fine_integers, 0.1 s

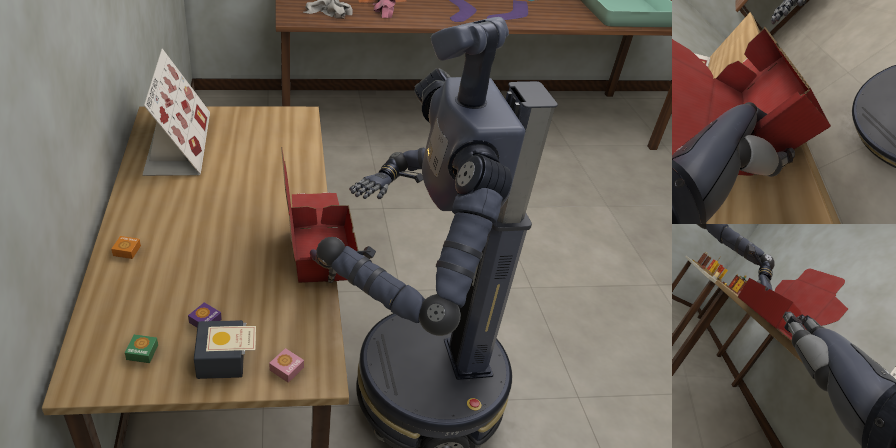R 232 -262 741, 47 53 -71, 46 53 71, 30, tips 55 104 75, 27 143 97, 4 154 102, -18 144 97, -39 120 89. L 406 115 796, 0 -3 -100, 2 100 -3, 5, tips 17 -41 123, 22 -61 125, 4 -62 124, -13 -63 121, -28 -61 109. Base. Camera 607 1453 2069, -12 -77 -62, -99 12 4
23191,-26159,74130,9386,25044,10371,2988,5528,10358,7454,2694,14337,9658,426,15356,10203,-1756,14448,9735,-3926,11981,8911,40601,11497,79632,281,31400,-442,541,1675,-4115,12292,2154,-6066,12451,358,-6247,12428,-1286,-6276,12064,-2764,-6106,10949,0,0,0

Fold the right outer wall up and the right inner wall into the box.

23276,-25809,72399,9466,24838,10634,2997,5513,10361,7459,2680,14374,9626,396,15316,10257,-1749,14473,9710,-4011,12148,8625,40680,11651,78858,241,31415,-302,0,1643,-5032,11975,2107,-5651,12363,357,-6215,12419,-1234,-6209,12045,-2754,-5942,10929,-7,0,-3
